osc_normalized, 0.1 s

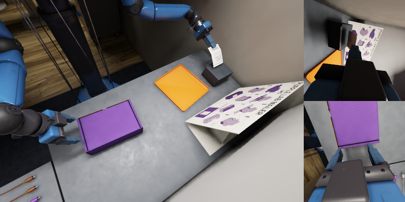R 500 -148 124, 3 35 -94, 100 -8 1, 80. L 420 647 154, 93 12 -35, 35 1 94, 0. Base. Camera 764 -6 678, -36 30 -88, 52 85 8

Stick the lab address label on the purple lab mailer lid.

[0.000, 0.000, 0.000, 0.000, 0.000, 0.000, -0.71, -0.002, -0.003, 0.009, 0.000, 0.000, 0.000, 0.99, 0.000, 0.000, 0.000]
